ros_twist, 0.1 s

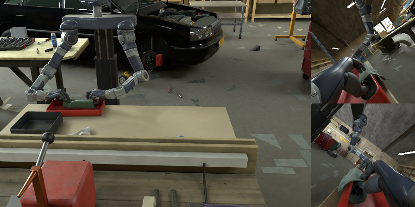R 397 -173 876, -15 70 -70, -15 68 72, 0, tips 14 38 125, 21 49 125, 7 49 125, -10 43 56, -22 42 51. L 383 -10 873, -14 -63 -77, 16 75 -64, 45, tips 15 -17 125, 24 -77 125, 7 -77 125, -10 -41 66, -21 -39 59. Base. Camera 2271 531 1744, -90 -5 -43, -5 100 -1

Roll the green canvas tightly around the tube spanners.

right_twist: {linear: {x: 0.000, y: 0.000, z: 0.000}, angular: {x: 0.00, y: 0.00, z: 0.00}}
right_gripper: {position: 0.000}
right_thumb: {thumb_x: 0.000, thumb_y: 0.000, thumb_z: 0.000}
right_index: {index_x: 0.000, index_y: 0.000, index_z: 0.000}
right_middle: {middle_x: 0.000, middle_y: 0.000, middle_z: 0.000}
right_ring: {ring_x: 0.000, ring_y: 0.000, ring_z: 0.000}
right_little: {little_x: 0.000, little_y: 0.000, little_z: 0.000}
left_twist: {linear: {x: -0.003, y: -0.018, z: -0.002}, angular: {x: 0.00, y: 0.00, z: 0.00}}
left_gripper: {position: 0.045}
left_thumb: {thumb_x: 0.000, thumb_y: 0.000, thumb_z: 0.000}
left_index: {index_x: 0.000, index_y: 0.000, index_z: 0.000}
left_middle: {middle_x: 0.000, middle_y: 0.000, middle_z: 0.000}
left_ring: {ring_x: 0.000, ring_y: 0.000, ring_z: 0.000}
left_little: {little_x: 0.000, little_y: 0.000, little_z: 0.000}
cmd_vel: {linear: {x: 0.000, y: 0.000}, angular: {z: 0.00}}
